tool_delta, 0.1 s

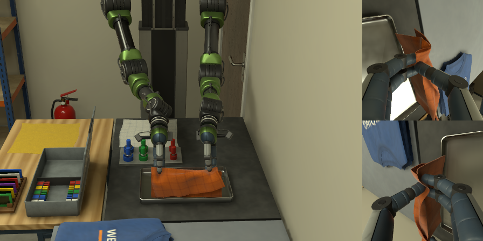R -54 917 1381, 3 80 -60, -5 60 80, 0, tips 0 -4 140, 12 7 145, -12 8 145. L 116 912 1388, 4 80 -60, -23 -57 -79, 0, tips 0 -3 139, 12 -14 145, -12 -13 146. Base. Camera 1868, 1 46 89, 100 -2 0

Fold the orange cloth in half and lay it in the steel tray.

R499531508500500500500t500517490i500481491m500483492 L493472511500500500500t500485491i500519492m500520491 B500500500
